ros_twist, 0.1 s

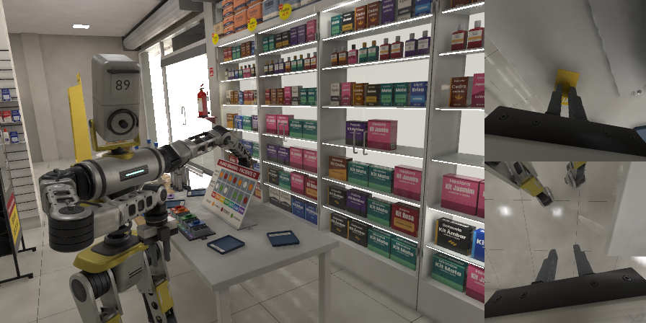R 266 -68 101, 0 0 -100, 26 96 0, 32. L 68 744 48, -4 -8 -100, -94 -33 6, 13. Base. Camera 983 -721 589, -52 83 -20, 85 52 -5

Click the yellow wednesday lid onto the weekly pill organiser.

right_twist: {linear: {x: 0.000, y: 0.000, z: 0.000}, angular: {x: 0.00, y: 0.00, z: 0.00}}
right_gripper: {position: 0.032}
left_twist: {linear: {x: 0.156, y: -0.075, z: 0.168}, angular: {x: -0.06, y: -0.02, z: -0.17}}
left_gripper: {position: 0.009}
cmd_vel: {linear: {x: 0.000, y: 0.000}, angular: {z: 0.00}}
